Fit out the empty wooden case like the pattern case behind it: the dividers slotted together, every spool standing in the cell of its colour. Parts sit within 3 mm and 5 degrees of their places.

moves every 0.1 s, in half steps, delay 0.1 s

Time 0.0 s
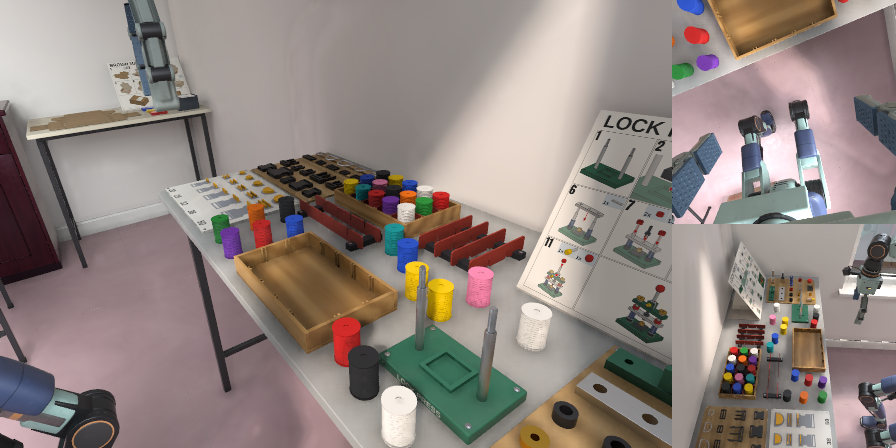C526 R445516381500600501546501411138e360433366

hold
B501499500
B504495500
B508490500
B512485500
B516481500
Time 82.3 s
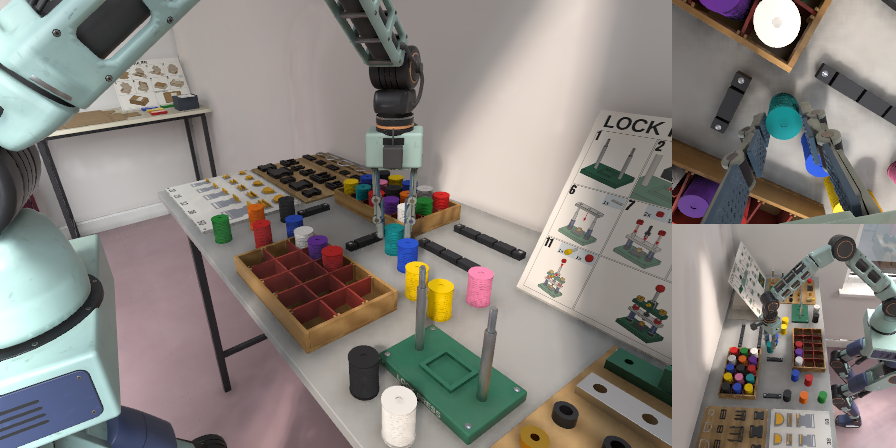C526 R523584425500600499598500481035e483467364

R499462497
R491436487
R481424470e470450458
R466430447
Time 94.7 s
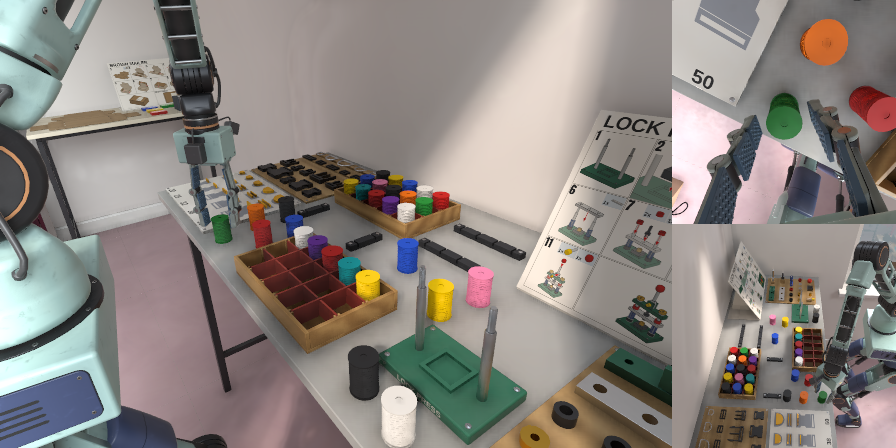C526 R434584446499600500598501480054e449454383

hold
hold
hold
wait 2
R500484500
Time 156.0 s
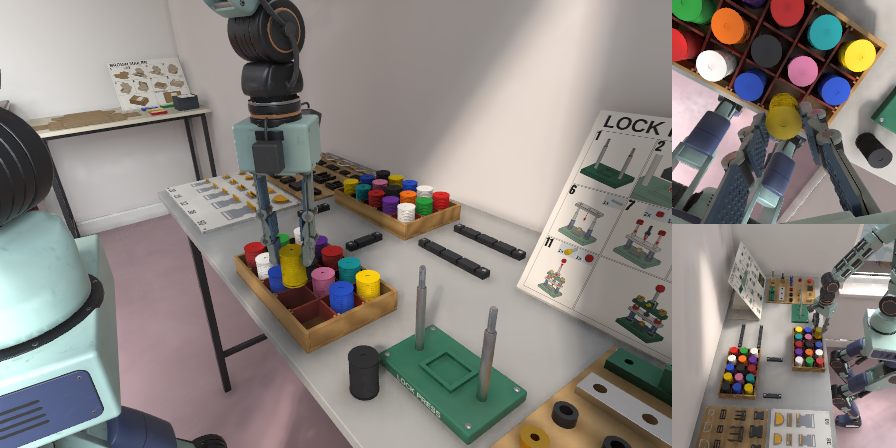C526 R480569378500600500598500480036e437434337

hold
R500518500
R500536500
R500554500
R500562500e569522506
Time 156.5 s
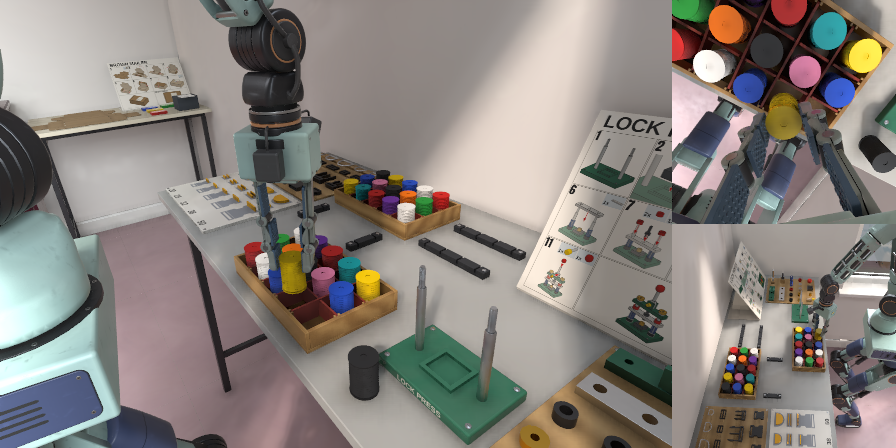C526 R480573378499600500598500480036e442435338

R500552500
R500532500
R498512499
R500504500
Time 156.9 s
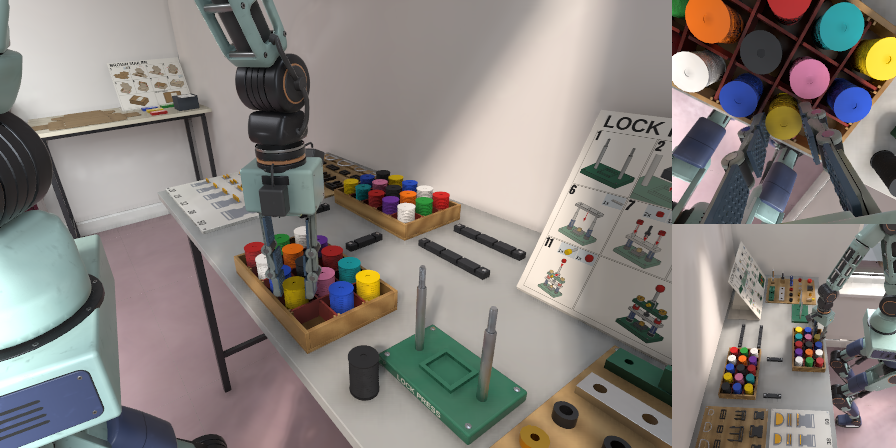C526 R480583378499600500598500480036e453439340

hold
hold
R500500500
hold
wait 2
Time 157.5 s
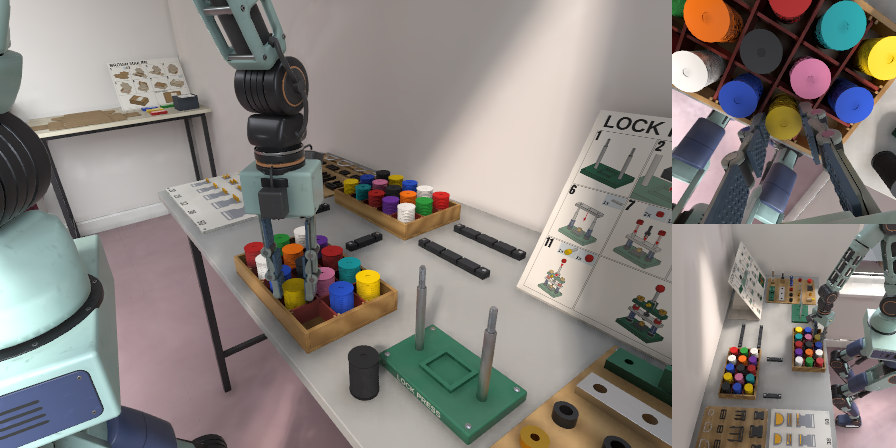C526 R480583378500600500598500480036e453440340

R500500500500500500511
hold
hold
hold
R500494500
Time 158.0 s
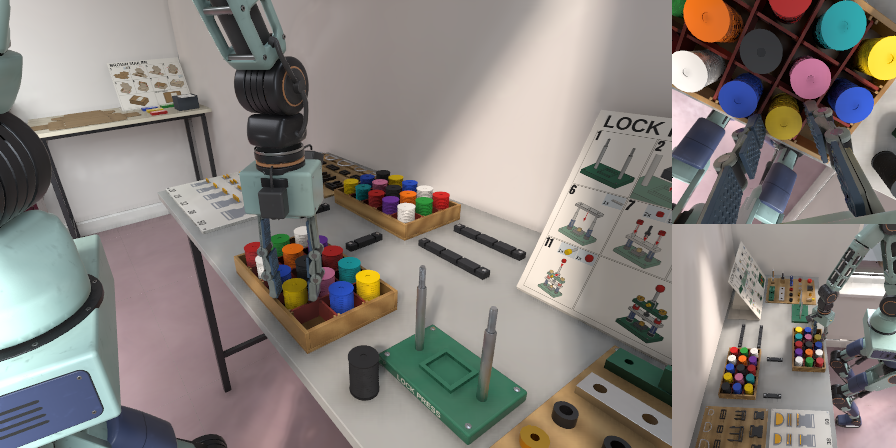C526 R480583378500600500598500480047e453440340

R502476501
R505458491500500500509
R507450468
R514456442
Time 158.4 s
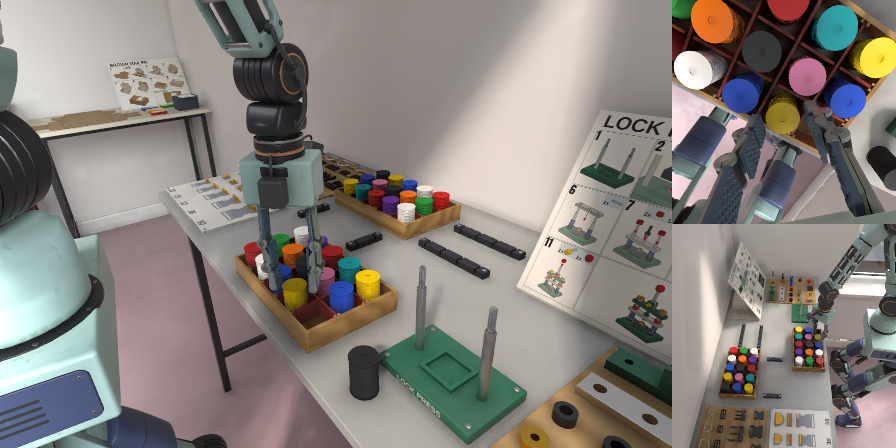C526 R481578378500600500598500480048e448437338

R525474416
R536492402
R551500400
R563502411
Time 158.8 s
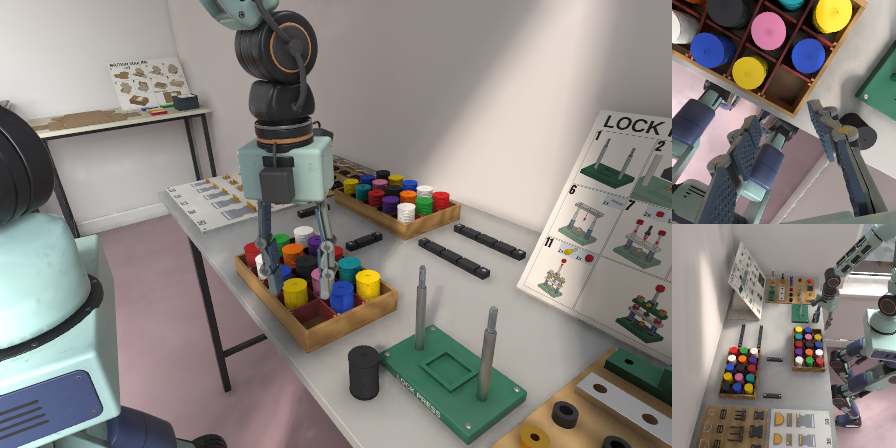C526 R486572361500600500598500480056e439434333

R573506423
R568510441
R548518464
R525520481
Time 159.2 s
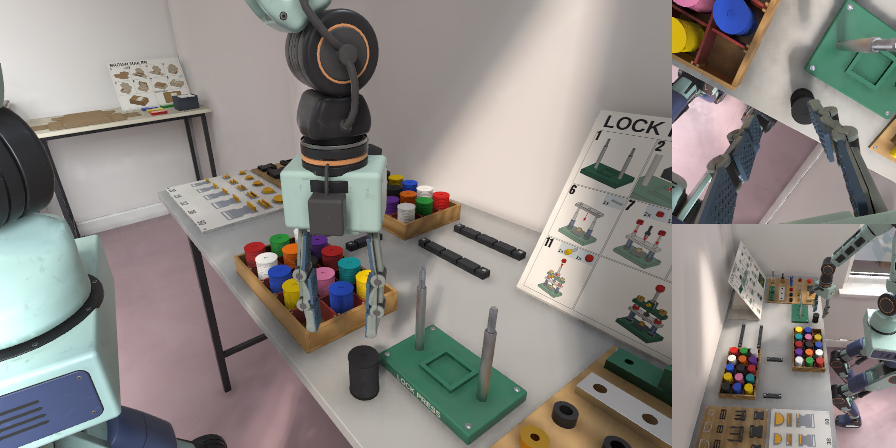C526 R500573345499600501598501480056e446437326

R511512492
hold
hold
R502510501
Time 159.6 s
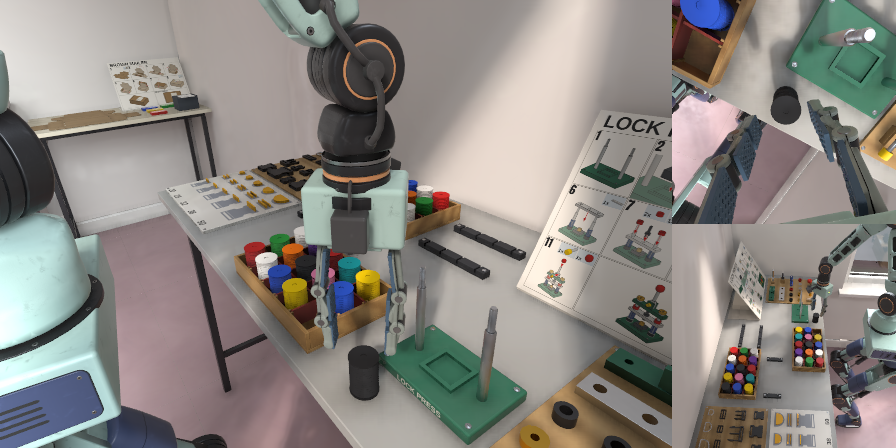C526 R503576342499600500598501480056e451439324

R502522501
R502532501
R502536501
R500530500
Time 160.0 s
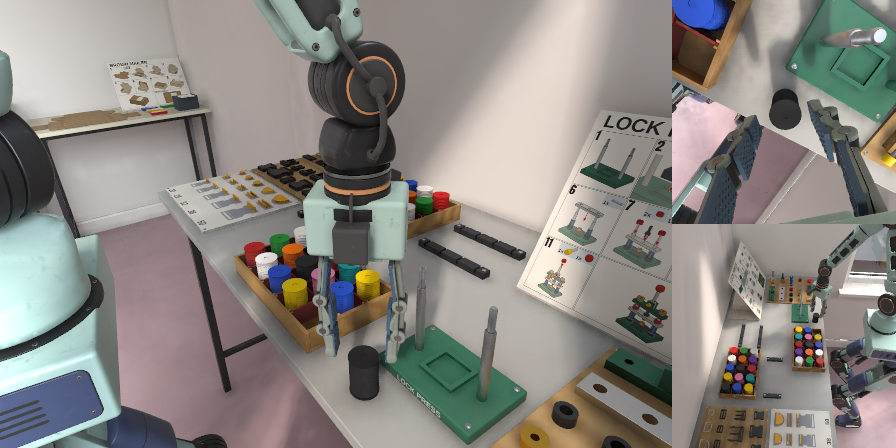C526 R504580342500600500598500480056e455440324

R500518500
R500506500
hold
hold
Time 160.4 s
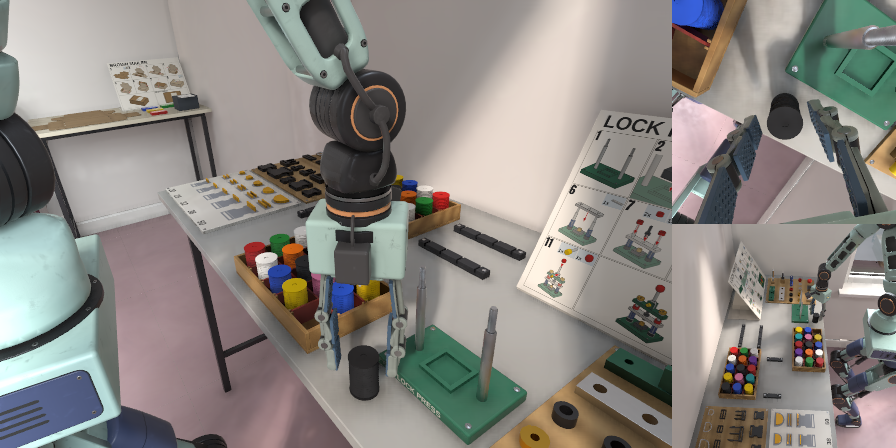C526 R504584342500600500598500480056e459442323

R500500500501500498475
hold
hold
hold
hold
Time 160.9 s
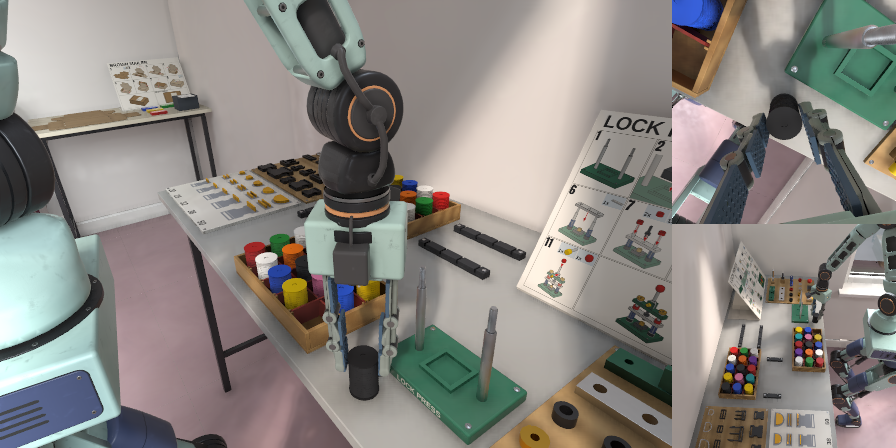C526 R504584342500600500598500480036e458442323

hold
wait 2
R500486500
R500470500
R496446507
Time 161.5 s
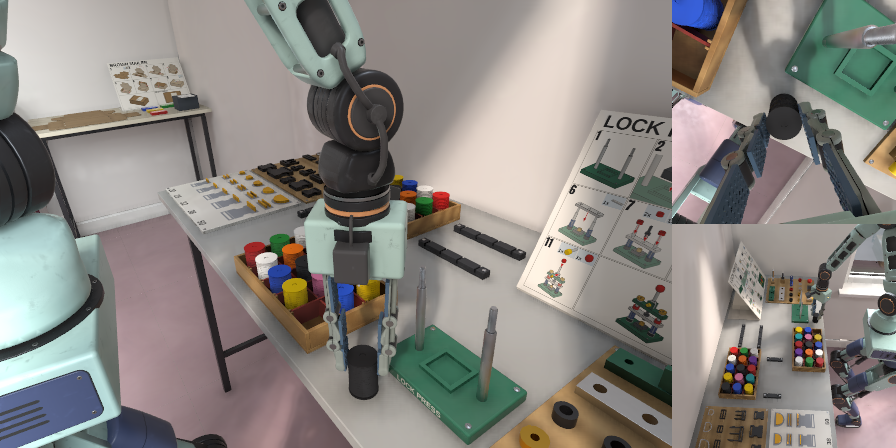C526 R504583342500600500598500480035e457441323

R490432515
R478430534499500502500
R466444554
R457466570
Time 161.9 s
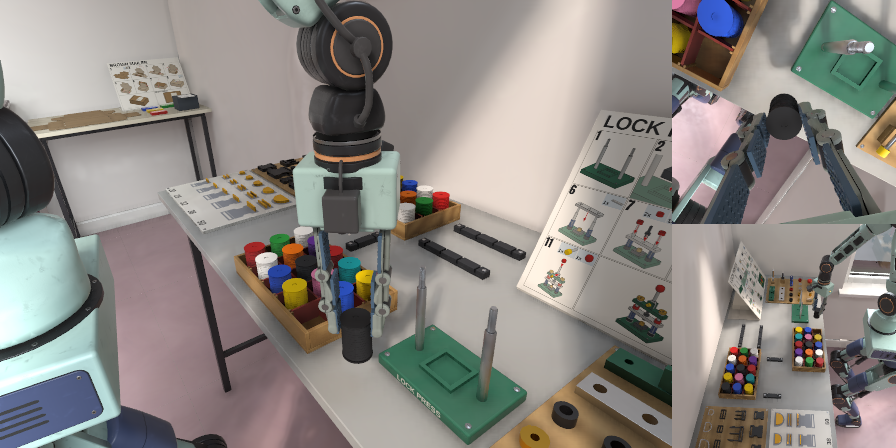C526 R501570346500600500598500480035e444436327

R452486577
R454502573
R460508565
R470514545
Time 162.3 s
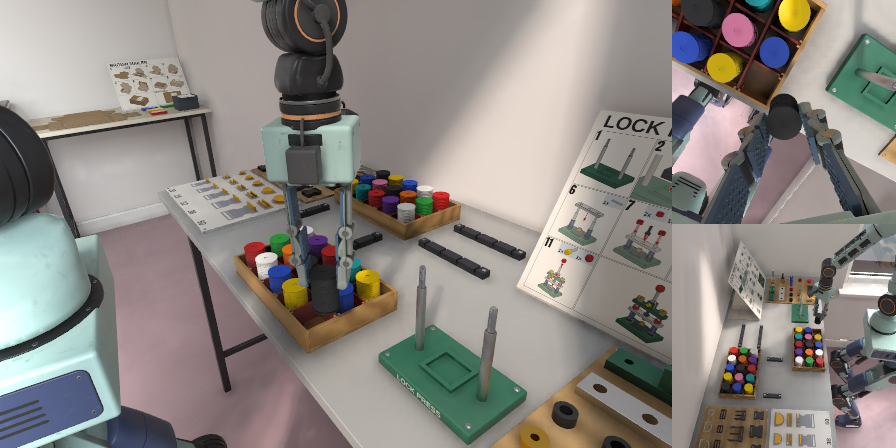C526 R492566361500600499598500480035e437434333

R482516527
R494510512
hold
hold
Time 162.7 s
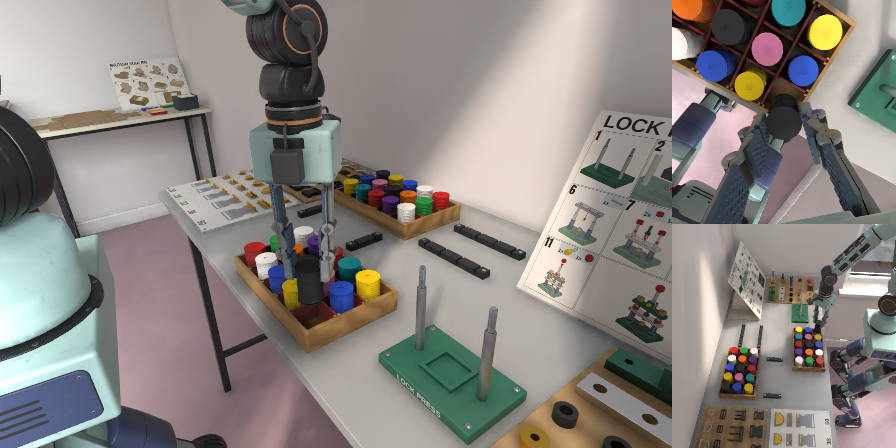C526 R487569368500600500598500480035e438434334

hold
R502518501
R502538501
R502556501e563518491
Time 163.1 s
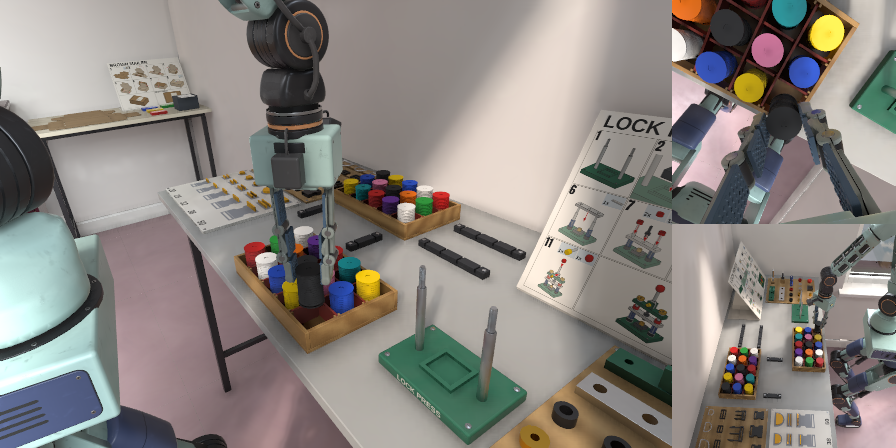C526 R487571368500600500598500480035e440435334

R500562500
R500550500
R499530502
R497512501
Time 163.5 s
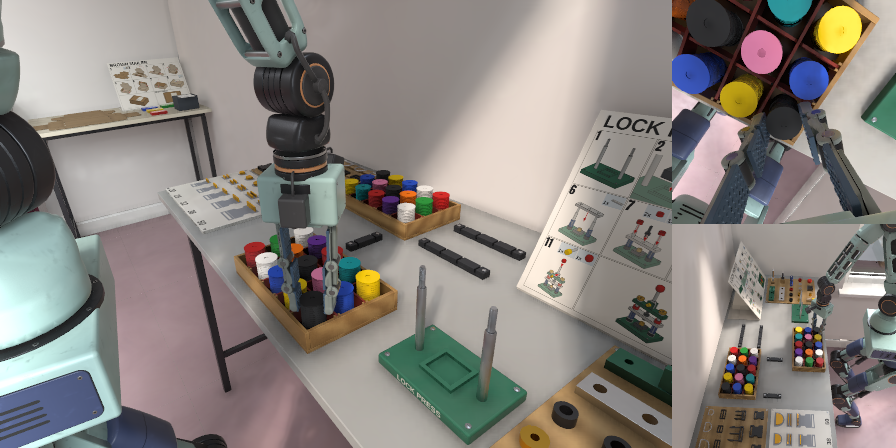C526 R488583368499600500598501480035e453439334

R500504500
hold
hold
R500500500
hold
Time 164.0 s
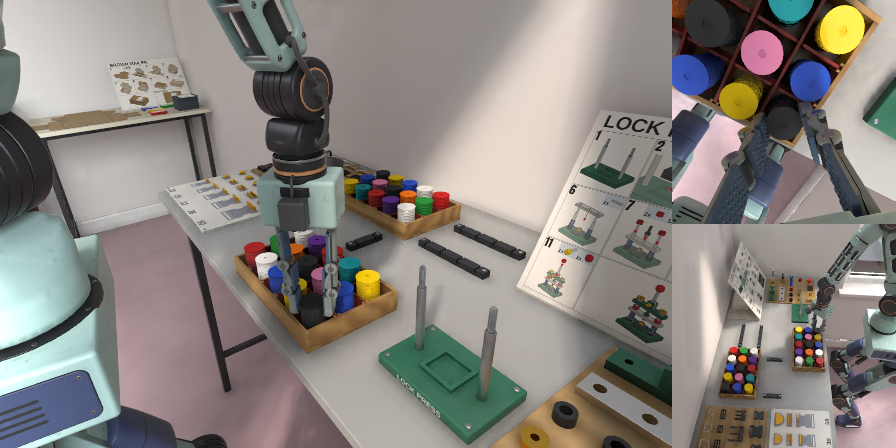C526 R487583368500600500598500480035e455440334

hold
hold
R500500500500500500512
hold
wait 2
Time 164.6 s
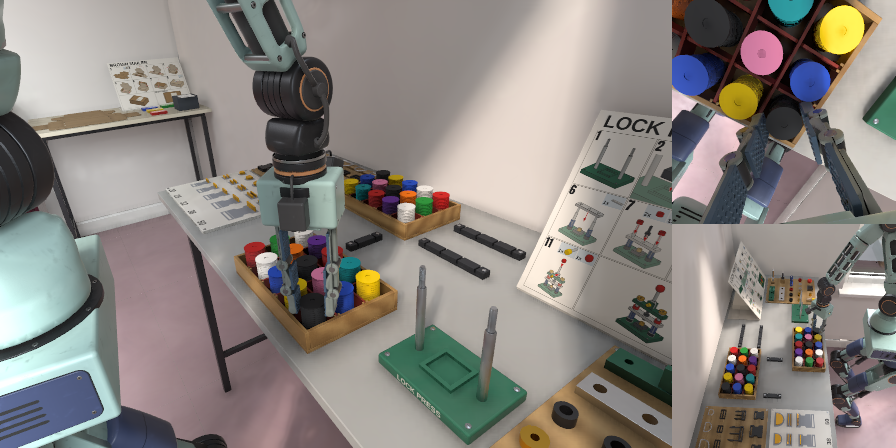C526 R487583368500600500598500480043e454440334

R500496500
R500484500
R501464498500500500522
R501438498
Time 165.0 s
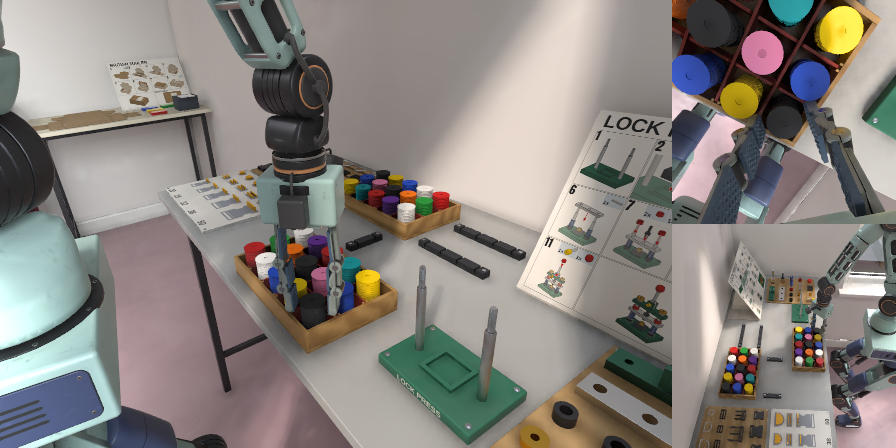C526 R487582368500600500598500480048e453439334

R502418501
R501408503
R499406506
R499408511
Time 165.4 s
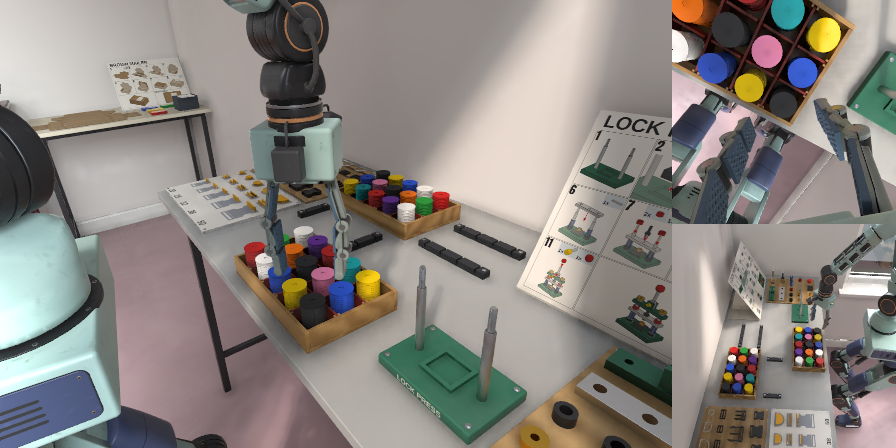C526 R487566368500600500598500480070e436434334

R499422520
R497450528
R496474534
R497490532
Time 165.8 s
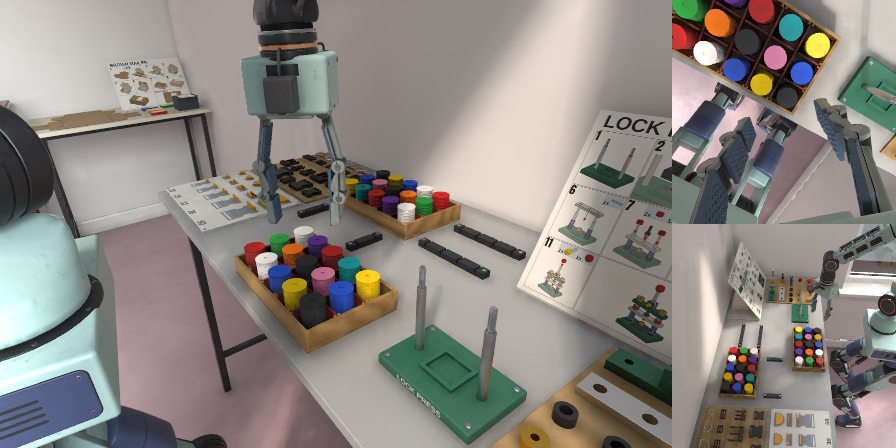C526 R487549373500600500598500480070e422432338

R498498526
R499500515
hold
hold
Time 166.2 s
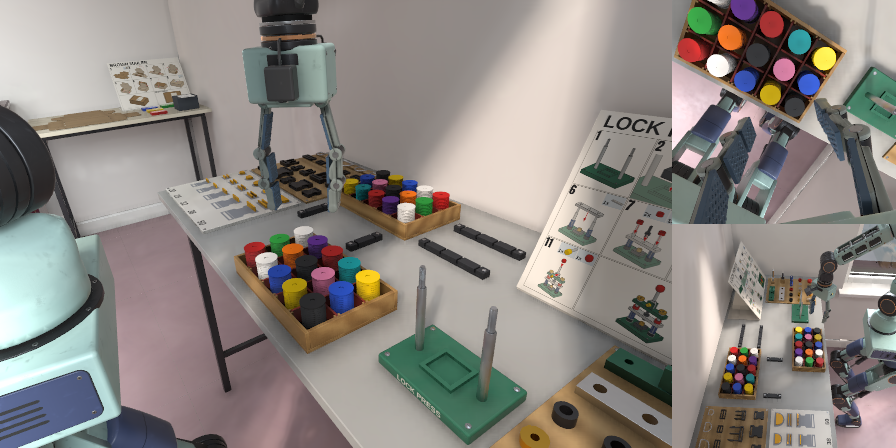C526 R486548378500600500598500480070e424433337

hold
hold
hold
hold
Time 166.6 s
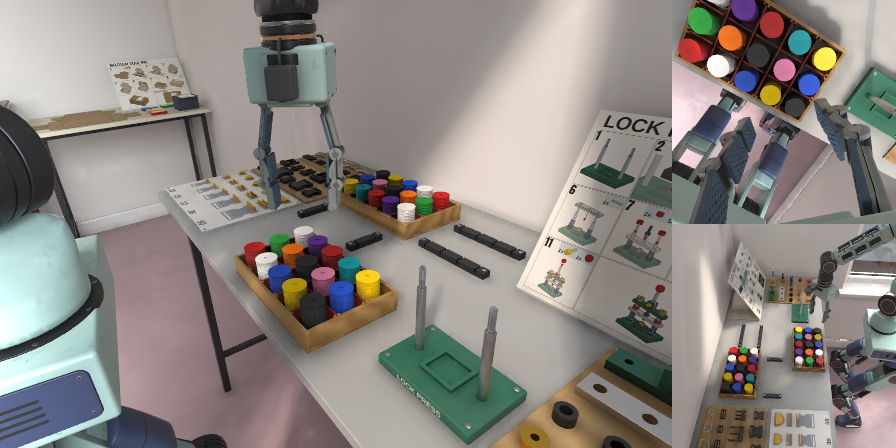C526 R486548378500600500598500480070e424433337

hold
hold
hold
hold
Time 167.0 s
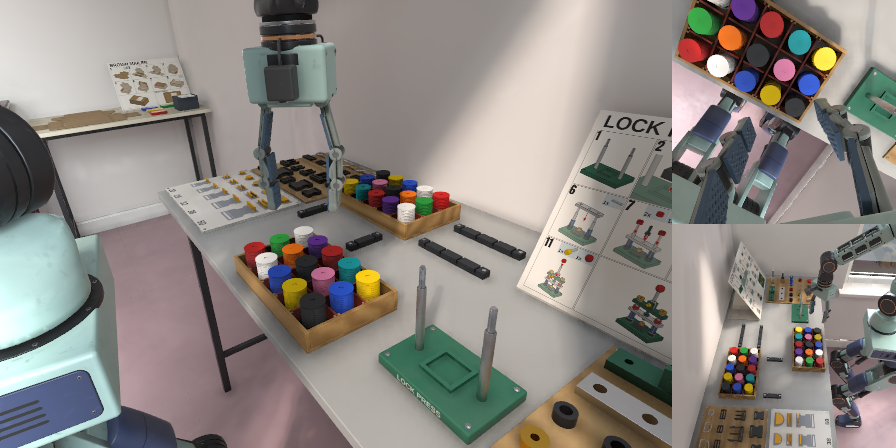C526 R486548378500600500598500480070e424433337

done
